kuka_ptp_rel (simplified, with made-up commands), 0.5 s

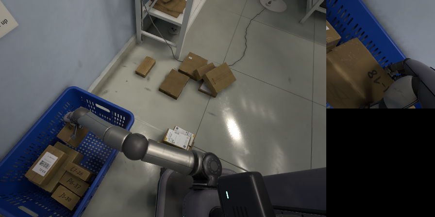R joints 112 3 -33 51 47 -32 -21, 687 -327 257, 1 2 -100, 95 -31 0, 63, tips 13 3 105, 18 80 107, 4 77 106, -10 77 102. Torso joints 71. Base. Camera 288 -52 1104, -5 -45 -89, -99 -9 10

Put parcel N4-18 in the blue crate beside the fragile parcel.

PTP_REL {A1 -10.21, A2 2.70, A3 3.73, A4 -6.32, A5 0.53, A6 5.53, A7 -0.48}
GRIP(48.3)
